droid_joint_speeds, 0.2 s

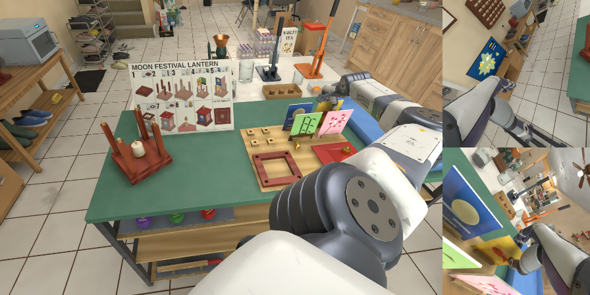R joints 115 113 -118 53 73 -31 -14, 178 -956 129, -15 -38 -91, 73 -67 16, 24, tips 15 27 124, 24 67 125, 6 67 125, -10 40 66, -21 39 59. L joints 82 25 -69 101 50 -95 66, 594 52 274, 0 0 -100, -100 0 0, 96, tips 15 12 123, 21 -106 124, 4 -106 125, -13 -107 122, -28 -104 102. Torso joints 727. Base. Head -54 44. Camera 98 -67 622, 42 -58 -69, -81 -58 0

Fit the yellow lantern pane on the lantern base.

[0.00, 0.00, 0.00, 0.00, 0.00, 0.00, 0.00, 0.82, 0.000, 0.000, 0.000, 0.000, -0.005, 0.000, 0.000, -0.010, 0.000, 0.000, 0.000, 0.000, 0.000, 0.000, 0.000, 0.00, 0.00, 0.00, 0.00, 0.00, 0.00, 0.00, 0.00, 0.000, 0.000, 0.000, 0.000, 0.000, 0.000, 0.000, 0.000, 0.000, 0.000, 0.000, 0.000, 0.000, 0.000, 0.000, 0.000, 0.000, 0.000, 0.00, 0.00, 0.00]
